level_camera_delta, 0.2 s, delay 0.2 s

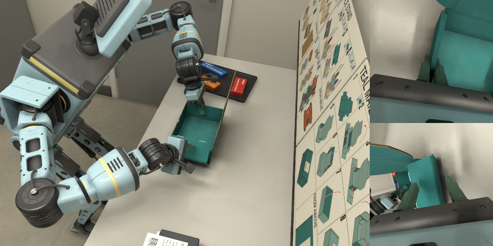R 50 812 709, 52 65 55, -19 72 -67, 59. L 112 847 990, 36 93 -10, -28 0 -96, 9. Base. Camera 893, 3 68 73, 100 -4 0

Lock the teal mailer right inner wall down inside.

R513502552484502504497 L500501500500500500492
